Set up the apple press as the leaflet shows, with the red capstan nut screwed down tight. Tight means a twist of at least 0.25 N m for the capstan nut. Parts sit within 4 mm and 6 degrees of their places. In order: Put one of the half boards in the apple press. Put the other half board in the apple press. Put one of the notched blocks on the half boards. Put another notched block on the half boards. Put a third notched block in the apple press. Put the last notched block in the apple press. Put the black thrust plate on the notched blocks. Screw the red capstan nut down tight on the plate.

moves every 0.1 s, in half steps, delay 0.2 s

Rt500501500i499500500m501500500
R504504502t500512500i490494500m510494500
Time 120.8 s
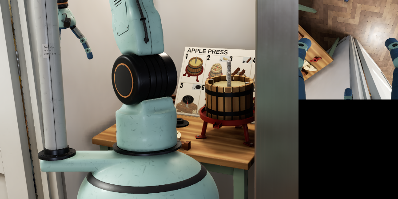C517 R428576631500600500401500510142t500418647i571541647m429541647e479484567

R510512507
R518520513t500511499i491495499m509495499
R526526516t500507499i491495499m509495499
R533532519500496500500t500506500i490495500m510495500
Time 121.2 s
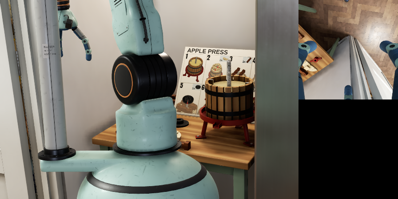C517 R431579633500600500401500510121t500431647i560534647m440534647e479484568

R538538524500490500500t500505500i490494500m510494500
R542546528500486500500t500505500i489494500m511494500
R547550532500482500500t500507500i490494500m510494500
R549550533501478498500t500508500i490494500m510494500
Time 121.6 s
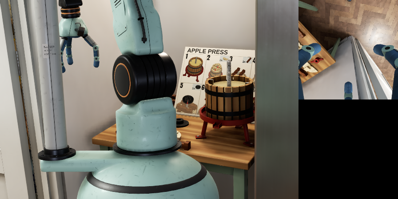C517 R438587638500600499400500503101t500438647i549528647m451528647e480485572

R550550531503476499500t500509500i496497500m504497500
R550552529502474501500t500509500i496498500m504498500
R551552532500474500500t500509500i498499500m502499500
R551552532501474498500t500499500i496498500m504498500
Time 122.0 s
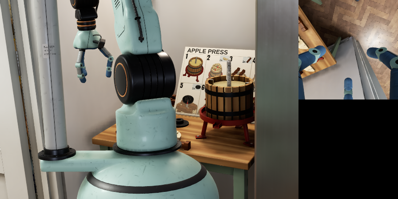C517 R449598645499600500401499485082t500448647i541524647m459524647e481488579

R551552532501474498500t500508499i486491497m514491497
R550552531501476498500t500501500i499499500m501499500
R550550531502480501500t500514498i489494497m511493497
R547546528502486501500t500500501i507504501m493504501
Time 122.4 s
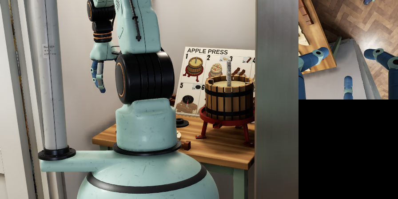C517 R460609652500600499406500467063t500455646i532518645m468518645e482493587

R541542525501490498500
R534536522501494498500t500495501
R529530518
R519520511
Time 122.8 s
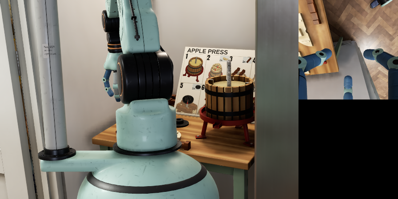C517 R469619658500600500409500459072t500455647i538521646m462521646e484498594

hold
hold
hold
hold
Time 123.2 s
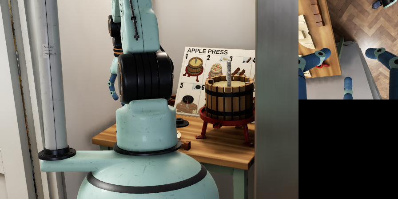C517 R472621659500600500409500459074t500455647i539522646m461522646e485500596

B501500500
B509502500
B523506500
B538509501
B549511501
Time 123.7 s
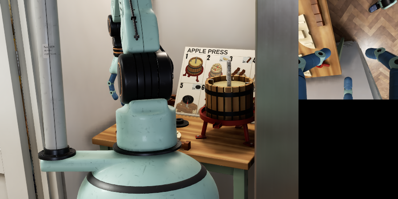C517 R471621661500600501409500459074t500455647i539522646m461522646e485500600

B555513500
B554513500
B548511501
B537508501
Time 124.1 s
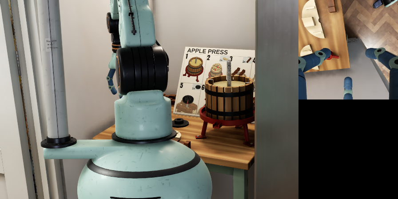C517 R468621684500600500409500459074t500455647i539522646m461522646e482500624

B523505500
B509502500
hold
hold
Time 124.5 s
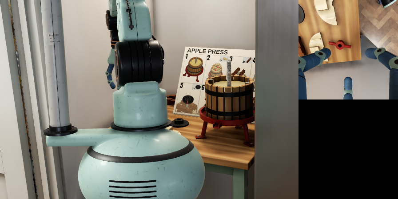C517 R467622699500600500409500459074t500455647i539522646m461522646e480500635

hold
hold
hold
hold
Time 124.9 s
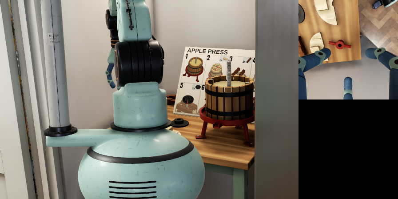C517 R466621698500600500409500459074t500455647i539522646m461522646e480500635

hold
R501508498
R499524497e501522498
R499540497e502544496
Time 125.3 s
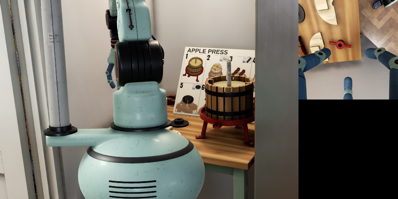C517 R466621698500600500409500459074t500455647i539522646m461522646e480500635

R500548496e502554496
R500540500e502548496
R500542504e501546498
R500534504e502542495
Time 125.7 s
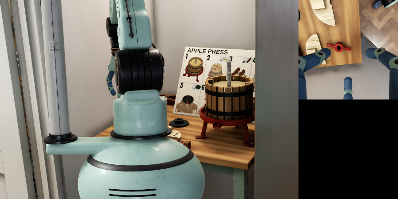C517 R466630697500600500409500459074t500455647i539522646m461522646e480510635

R501516503e502530490
hold
hold
hold
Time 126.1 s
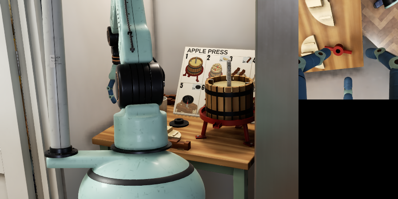C517 R466636698500600500409500459074t500455647i539522646m461522646e481517633

R500504500
hold
R503504508t500512500i490494500m510494500
R511510525
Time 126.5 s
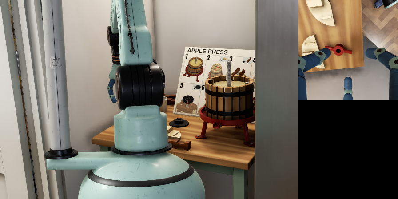C517 R466636698500600500409500459074t500455647i539522646m461522646e481517633

R519518546500492500500t500502500i498499500m502499500
R527524567500480500500t500509498i488493497m513493497
R530526584500464500500t500503500i497498500m503499500
R533528598500444500500t500514496i485491495m515492495
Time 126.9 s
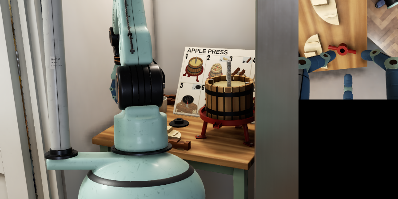C517 R469639705500600500411500454058t500463647i532518646m468518646e482523640

R532530600502436501500t500500501i501501501m499501501
R530532595502440501500t500498501m497502502
R522532578503454499500i506504503
R513532554503470499500
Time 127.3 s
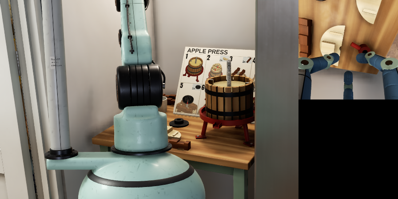C517 R476645726500600499436499423038t500472646i523513645m477513645e484541653

R508524532502484501500
Rm499500500
R501502503
hold
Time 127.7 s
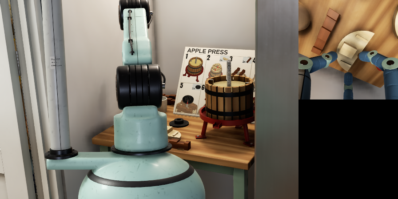C517 R479651736500600499453499412048t500468647i527516647m472516647e485551658

hold
R499516502
R499534502501500498500
R499546502
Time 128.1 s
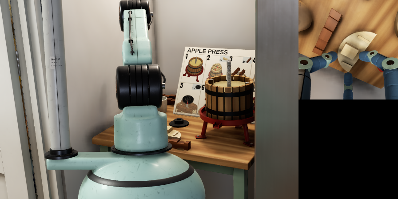C517 R479652736500600500453500412048t500468647i528516647m472516647e485551658

R500550500
R502542501
R502530501t500506500i494497500m506497500
R500516500t500512500i489494500m511494500
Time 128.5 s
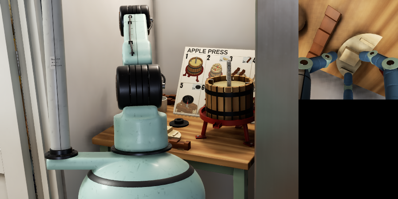C517 R479662737501600500453500412048t500468647i528516647m472516647e484557660

R500508500t500507500i494497500m506497500
Rt500503499i495497498m505497498
R500502500t500503497i492496495m508496495
Rt500506496i489494494m511494494
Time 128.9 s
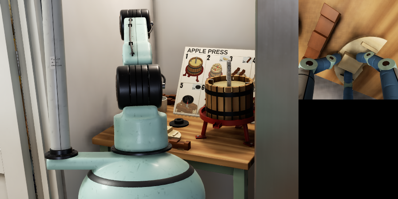C517 R479664737501600500453500412034t500477647i522513648m477513648e484559661

hold
Rt500505498i490496496m510496496
hold
hold
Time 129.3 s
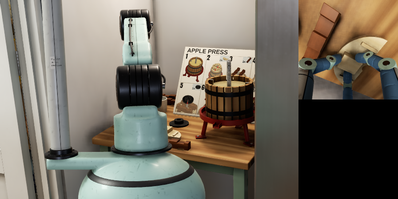C517 R479664737501600500453500412031t500478645i521511646m478511646e484559661

R500474500500508500500
R501448498500518500500
R502428496500530500500
R502414495497540501500i490497496
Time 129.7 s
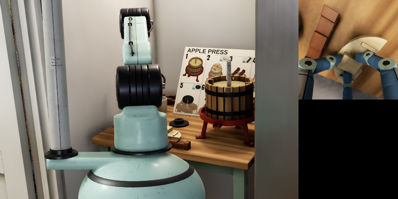C517 R479657736501600500445501417031t500478645i521511646m478511646e484555660

R504396491497554501500
R507388485497566501500m510497496
R511390481497572501500
R513400475497574501500t500504499
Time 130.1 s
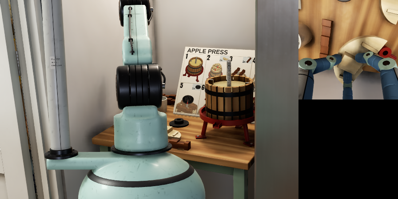C517 R480635734500600499415499448031t500478645i521511646m478511646e485543654

R517408472496574500500m511497496
R521416468496574500500
R524422461496574500500
R529428456496574500500
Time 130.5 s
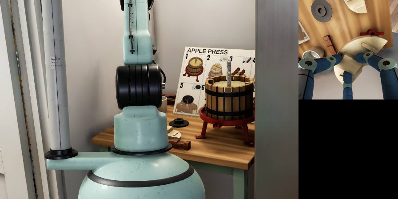C517 R483617729499600498400499495031t500478645i521511646m478511646e488530646

R533436451496574500500
R537446447496574498500
R543454443495574498500
R548462438495574498500
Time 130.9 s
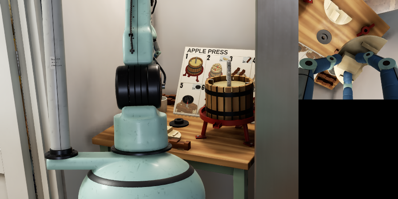C517 R491603718497600497413499549031t500478645i521511646m478511646e491518636

R553472436495574498500
R557478436495574498500i489497496
R562484436495574498500
R567490434495574498500
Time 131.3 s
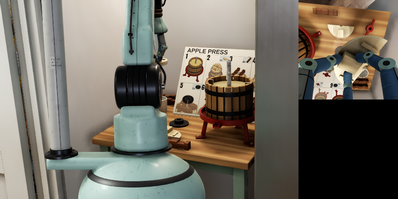C517 R502597704497600495452503588031t500478645i521511646m478511646e494509624

R576496433495572498500
R582500434495572498500
R591504434493570497500m511497496
R601510436494566495500
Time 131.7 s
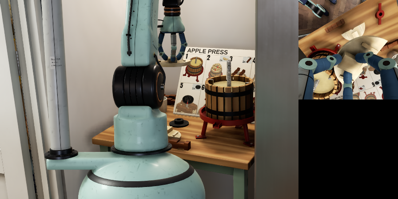C517 R519595690495600494506506600031t500478645i521511646m478511646e498504615

R606518440495552496500
R605524447496536498500
R600530459496518498500
R588532474
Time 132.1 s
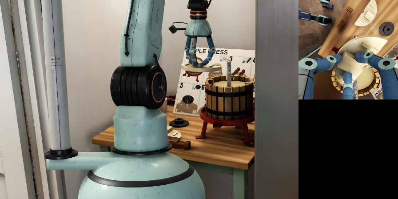C517 R541599677494600493545509589031t500478645i521511646m478511646e504504612

R566532490
R543528502
R522516505i489498496
R505506502501500498500
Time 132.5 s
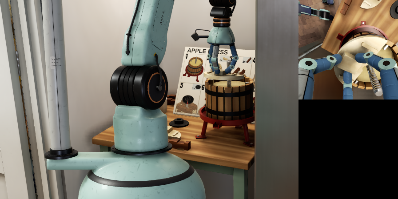C517 R556606674494599492547510588031t500478645i521511646m478511646e512507616

hold
Ri489497496
R500500500
R503502503
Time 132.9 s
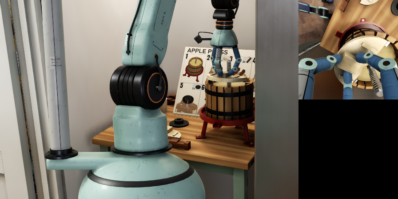C517 R557607674495600492547510588031t500478645i521512646m478511646e512508616

R504504506
R503506508
R503506508m511498496
R505506509498498499500
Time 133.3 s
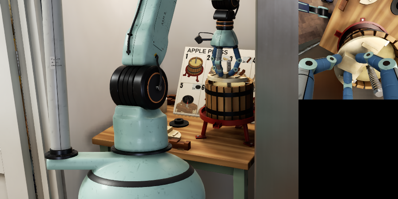C517 R558608675495600492547510588031t500478645i521512646m478511646e513509617

R505506509
R503508508
R501510503
R500510500
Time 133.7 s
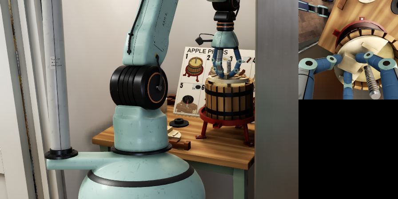C517 R559609677495599491546510588031t500478645i521512646m478512646e514510619

R502508501503500499500
R501506503m512497496
R500506500503500497500
R498508499506500496500
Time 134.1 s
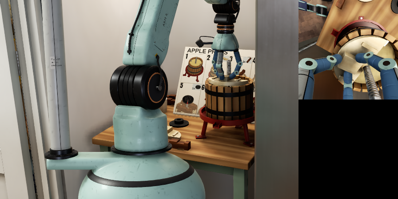C517 R559611677495600492546509588031t500478645i521512646m478512646e514511620

R499510497508500497500t500503499
R499510497506500496500
R499510497505500498500
R498510499503500497500
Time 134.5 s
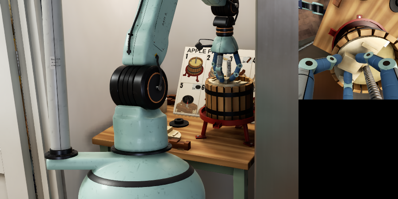C517 R559613677498600497547504588031t500478645i521512646m478512646e513509618

R501510498503500497500
R501512498505500498500
R501510498
R498504499
